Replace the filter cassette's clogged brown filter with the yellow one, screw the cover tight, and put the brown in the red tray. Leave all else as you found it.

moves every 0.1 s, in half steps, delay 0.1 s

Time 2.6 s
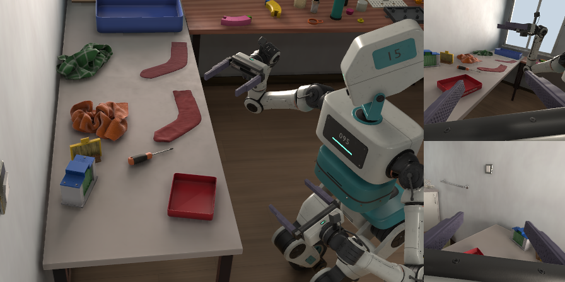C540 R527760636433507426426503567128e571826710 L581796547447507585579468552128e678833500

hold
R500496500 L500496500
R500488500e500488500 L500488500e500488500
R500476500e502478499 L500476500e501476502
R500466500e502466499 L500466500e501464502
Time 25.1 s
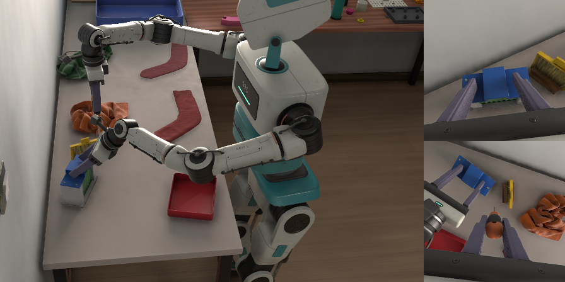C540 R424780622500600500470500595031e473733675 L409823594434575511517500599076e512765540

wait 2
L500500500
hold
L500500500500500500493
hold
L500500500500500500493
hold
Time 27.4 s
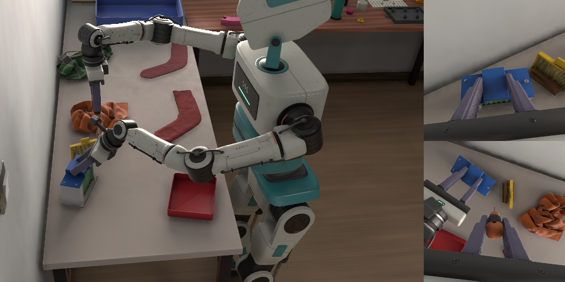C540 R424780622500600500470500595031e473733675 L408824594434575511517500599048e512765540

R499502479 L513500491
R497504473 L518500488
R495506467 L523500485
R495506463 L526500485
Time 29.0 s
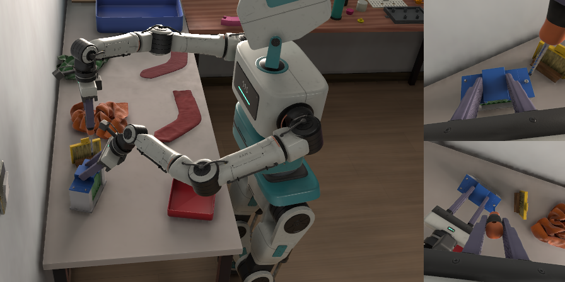C540 R421783605500600500473500596031e473733657 L417824589434574511517500599048e515766529

R500500500500544500500
R500500500500562500500
R502500499500578500500
R502500499500588500500
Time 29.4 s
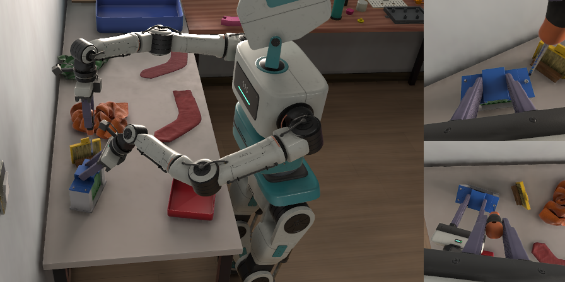C540 R421784605500600500518500598031e473733656 L417824589434574511517500599048e515766529

R500500500500592500500
R500500500500594500500
R501500502500594500500
R501500502500594500500
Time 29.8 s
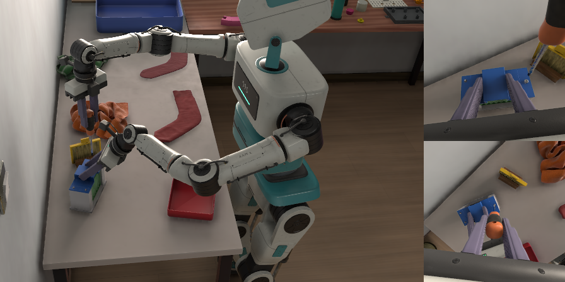C540 R421784605500600500578500563031e473733656 L417824589434574511517500599048e515766529

R500500500500594500500
R502502499500592500500
R502500499500582500500
R500500500500570500500
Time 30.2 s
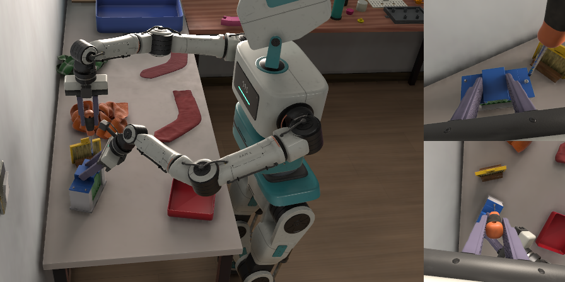C540 R421784605500600500600500500031e473734656 L417824589434574511517500599048e515766529

R502498499500550500500
R502500499500532500500
R500500500500516500500
hold
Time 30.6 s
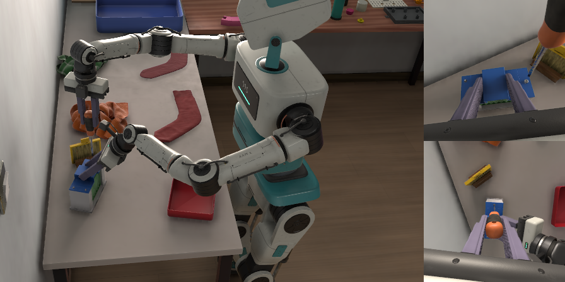C540 R421785605500600500596500472031e473734656 L417824589434574511517500599048e515766529

hold
R503504501
R503512501
R500516500
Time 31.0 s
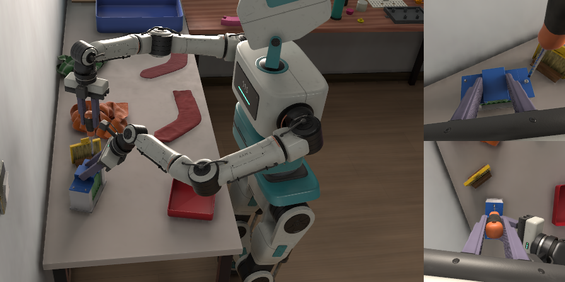C540 R422786605500600500596500472031e473735657 L417824589434574511517500599048e515766529

R500516500
R500516500
R500514500
R502510499
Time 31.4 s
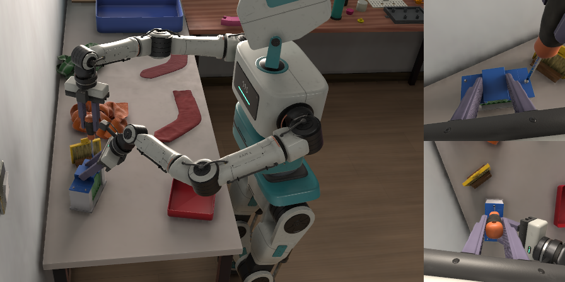C540 R422790605500600500596500472031e473737657 L417824589434575511517500599048e515766529

R500508500
R500506500
R500506500500496500500
R500504500500472500500
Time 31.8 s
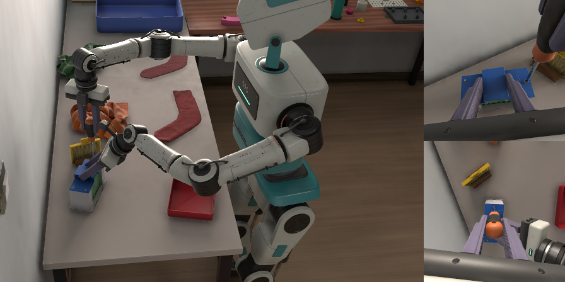C540 R422791605500600500596500474031e473738657 L417824589434575511517500599048e515766529

R500504500500444500500
R500504500500418500500
R500504500500398500500
R498504501500390500500
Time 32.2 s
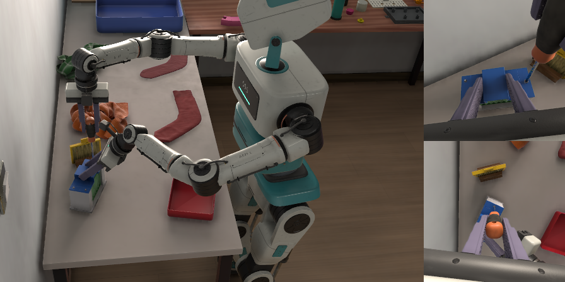C540 R422791605500600500595500532031e473737658 L417824589434574511517500599048e515766529

R498504501500390500500
R497504499500390500500
R499504498500390500500
R499504498500390500500
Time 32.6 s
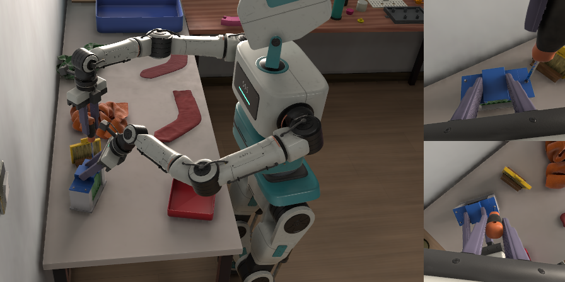C540 R421791605500600500540500592031e473737658 L417824589434574512517500598048e515766529

R499504498500388500500
R499504498500388500500
R499504498500390500500
R499504498500390500500
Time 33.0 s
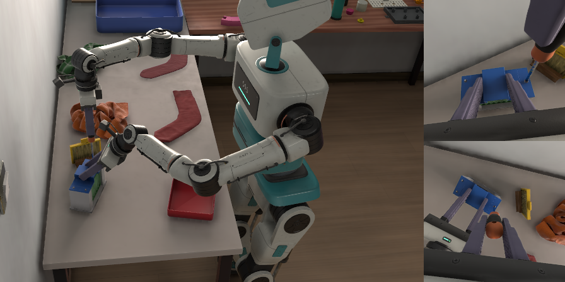C540 R421791605500600500458500591031e473736657 L417824589434574512517500598048e515766529

R499504498500388500500
R500504500500388500500
R500504500500390500500
R500504500500390500500
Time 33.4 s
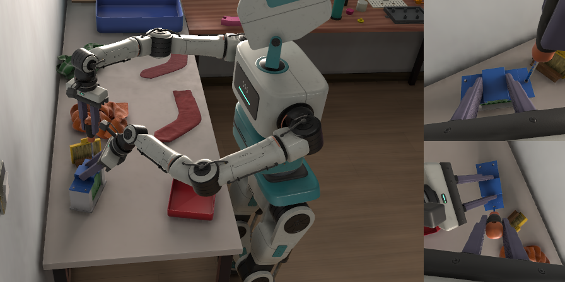C540 R421791604500600500404500529031e473736658 L417824589434574512517500598048e515766529

R499504498500388500500
R500504500500388500500
R502504499500390500500
R502506499500390500500
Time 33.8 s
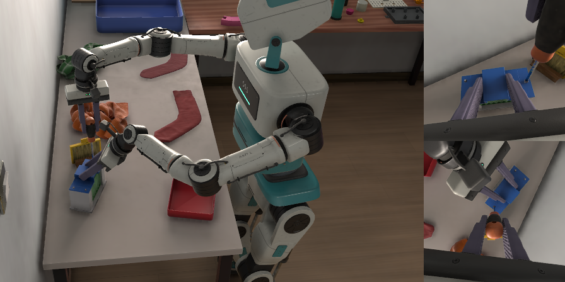C540 R422791604500600500415500447031e473736658 L417824589434574512517500598048e515766529

R500506500500388500500
R500506500499388498500
R500506500499390498500
R500506500500390500500
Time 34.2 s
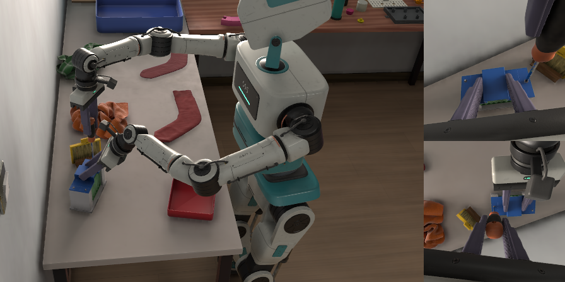C540 R422791605500600500483500401031e473735658 L417824589434574512517500599048e515766529

R500506500500392500500
R500506500500408500500
R500506500500428500500
R500506500500460500500
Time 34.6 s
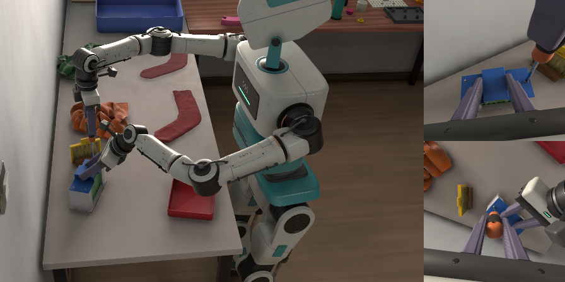C540 R422791605500600500550500413031e473735658 L417824589434574512517500598048e515766529

hold
R500506500500498500500
hold
R500504500499502498500
R500496500499512498500
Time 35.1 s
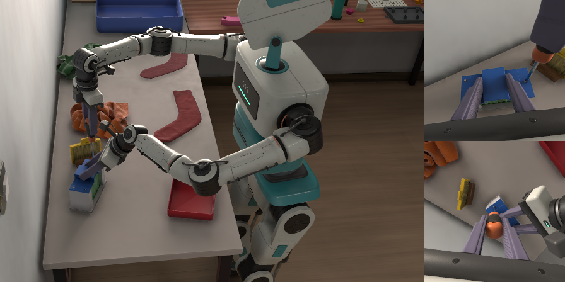C540 R422791605500600500555500417031e473735658 L417824589434574512517500598048e515766529

R500488500500524500500
R502488499500542500500
R501494497500562500500
R499498498500586500500
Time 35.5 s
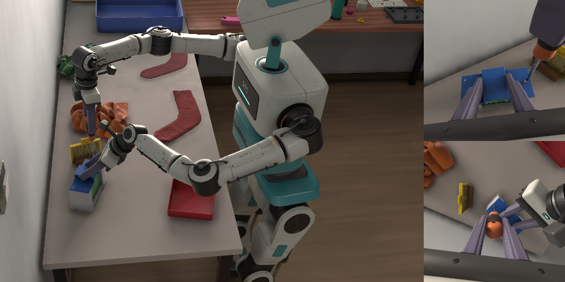C540 R422790604500600500533500405031e473734658 L417824589434574511517500599048e515766529

R500498500500604500500
R500498500498610501500
R500498500498612501500
R500500500500612500500
